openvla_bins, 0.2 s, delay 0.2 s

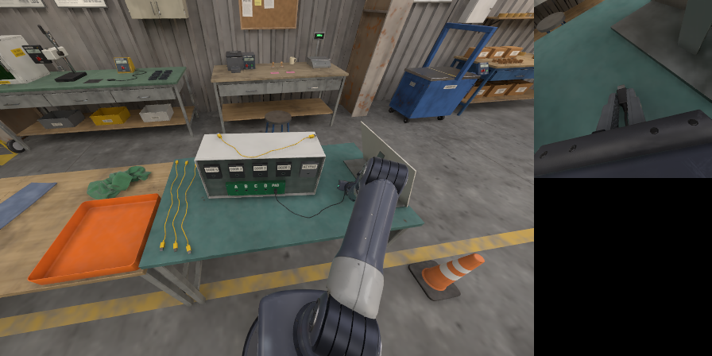R 447 30 1010, 22 -15 96, 97 18 -19, 15. Base. Head 0 45. Camera 760, 0 -71 -70

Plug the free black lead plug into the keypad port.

114 119 100 127 123 123 0 128 128 128 128 128
